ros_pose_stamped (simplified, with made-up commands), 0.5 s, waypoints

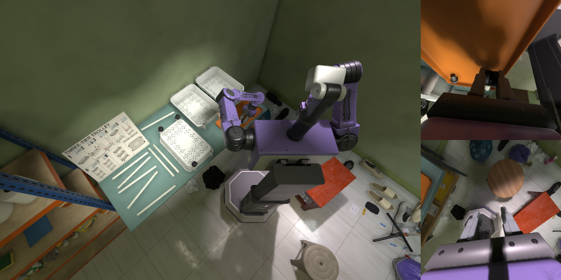R 410 -250 164, 18 0 -98, 0 -100 0, 44. L 429 131 37, -36 40 -84, -74 -68 0, 26. Base. Camera -324 342 1259, 44 2 -90, 1 -100 -2
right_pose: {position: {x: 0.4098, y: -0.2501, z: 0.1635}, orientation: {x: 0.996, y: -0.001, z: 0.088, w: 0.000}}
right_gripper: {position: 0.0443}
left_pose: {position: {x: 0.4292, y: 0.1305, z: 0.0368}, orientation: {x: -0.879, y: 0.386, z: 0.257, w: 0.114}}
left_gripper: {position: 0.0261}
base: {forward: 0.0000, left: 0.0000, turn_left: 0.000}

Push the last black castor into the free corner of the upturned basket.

right_pose: {position: {x: 0.4100, y: -0.2496, z: 0.1632}, orientation: {x: 0.996, y: -0.005, z: 0.087, w: 0.001}}
left_pose: {position: {x: 0.4138, y: 0.1502, z: 0.0936}, orientation: {x: -0.917, y: 0.269, z: 0.243, w: 0.168}}
left_gripper: {position: 0.0000}
